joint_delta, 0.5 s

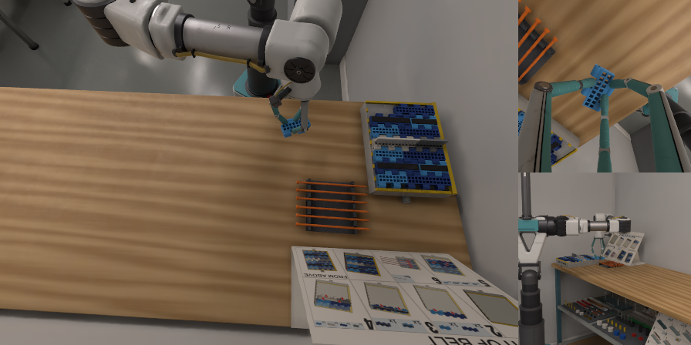R joints 102 91 -96 107 -90 94 57, 392 -466 116, 0 -1 -100, -75 66 -1, 24, tips 0 -24 199, 13 8 199, -14 8 199. Torso joints 346. Base. Camera 511 -807 682, -19 28 -94, 84 55 0

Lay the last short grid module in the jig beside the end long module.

R505298467449523461740486t500511497i485491494m515493495 B500500500
